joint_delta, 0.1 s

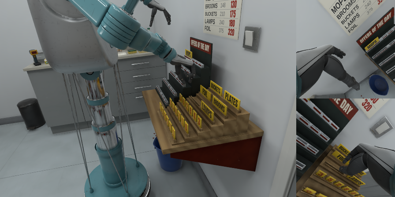R joints 44 52 -81 111 6 -62 84, 443 -232 171, 13 0 -99, 99 -7 13, 4, tips 15 33 124, 15 61 125, 7 44 74. L joints 48 46 -38 129 43 -101 53, 432 220 397, 0 0 -100, -100 0 0, 96, tips 15 12 123, 21 -106 124, 4 -106 125. Torso joints 542. Base. Camera 164 -1015 479, 11 90 -42, 98 -16 -9

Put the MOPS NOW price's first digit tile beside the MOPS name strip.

R460544493467456581531501t500501500i500499500m500500499 L502500501500501498500500
